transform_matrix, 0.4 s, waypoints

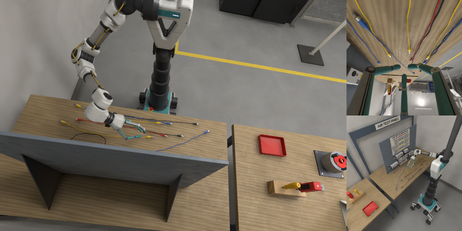R 521 -58 918, -1 74 -67, -90 29 33, 25, tips 0 -19 200, 17 9 200, -16 10 200. Base. Camera 911 23 1964, -45 7 -89, -10 99 13
matrix: -0.445 -0.896 -0.008 0.521 -0.606 0.294 0.739 -0.058 -0.659 0.334 -0.674 0.918; gripper: 0.025; thumb: 0.000 -0.019 0.200; index: 0.017 0.009 0.200; middle: -0.016 0.010 0.200
base: 0.000 0.000 0.000

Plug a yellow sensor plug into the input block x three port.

matrix: -0.382 -0.921 -0.081 0.501 -0.655 0.207 0.727 -0.028 -0.653 0.330 -0.682 0.858; thumb: 0.000 -0.019 0.199; middle: -0.017 0.010 0.200
